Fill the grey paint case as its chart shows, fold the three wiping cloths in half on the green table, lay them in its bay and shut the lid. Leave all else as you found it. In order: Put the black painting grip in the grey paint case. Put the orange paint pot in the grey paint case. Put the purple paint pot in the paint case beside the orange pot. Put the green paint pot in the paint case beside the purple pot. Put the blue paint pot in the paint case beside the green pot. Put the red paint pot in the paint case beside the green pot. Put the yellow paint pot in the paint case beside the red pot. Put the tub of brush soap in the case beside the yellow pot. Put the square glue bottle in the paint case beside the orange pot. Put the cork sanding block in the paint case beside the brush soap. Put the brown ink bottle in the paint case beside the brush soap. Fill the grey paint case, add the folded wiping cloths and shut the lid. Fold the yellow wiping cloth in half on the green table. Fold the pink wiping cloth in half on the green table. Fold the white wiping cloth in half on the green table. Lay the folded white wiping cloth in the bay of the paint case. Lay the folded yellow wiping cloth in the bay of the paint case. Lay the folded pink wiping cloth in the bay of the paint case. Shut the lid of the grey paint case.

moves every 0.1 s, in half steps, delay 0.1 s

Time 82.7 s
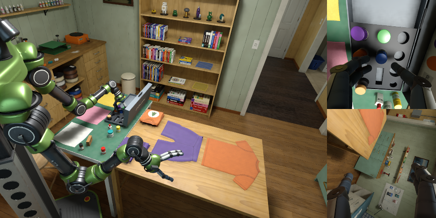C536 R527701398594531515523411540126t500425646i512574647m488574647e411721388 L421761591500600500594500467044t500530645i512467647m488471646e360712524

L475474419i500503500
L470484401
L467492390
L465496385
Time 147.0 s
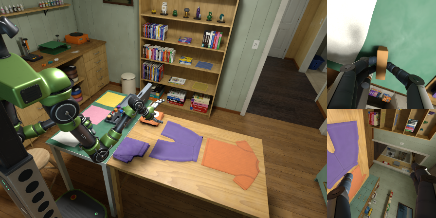C536 R509701509568531566497411546126t500425646i512574647m488574647e420721434 L378766506500600500600500501017t500517645i512483646m488483646e288723460

L505448512
L512452526
L523460545500504500500
L532470562500506500500
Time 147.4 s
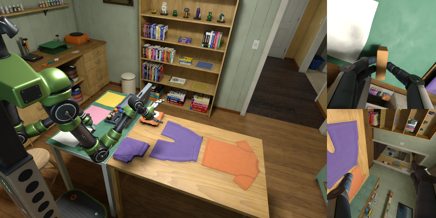C536 R509701509568531566497411546126t500425646i512574647m488574647e420721434 L379757509500600500600500501017t500517645i512483646m488483646e291724462

L542480578500510500500
L547486590500512500500
L553492597500516500500
L555496602500518500500
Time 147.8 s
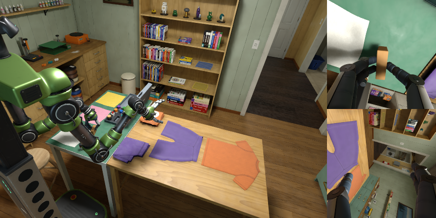C536 R509701509568532566497411546126t500425646i512574647m488574647e420721434 L386754520500600500600500495017t500517645i512483646m488483646e302725469

L556496605501518498500
L556496605501518498500
L556496605503518499500
L556498605503518499500
